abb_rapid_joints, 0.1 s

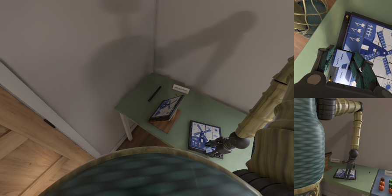R joints 116 43 -23 130 -51 23 -66, 323 -463 34, 10 23 -97, 91 -41 0, 59. Torso joints 819. Camera 127 -18 883, 63 -8 -77, -12 -99 0
MoveAbsJ [116.3,42.9,-23.5,129.7,-51.5,23.2,-65.6], vmax, fine, tool0;
g_MoveTo 59.2;
Set_torso [818.9];

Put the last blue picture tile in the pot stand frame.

MoveAbsJ [116.3,43.3,-23.7,129.6,-52.2,23.6,-65.4], vmax, fine, tool0;
g_MoveTo 64.1;
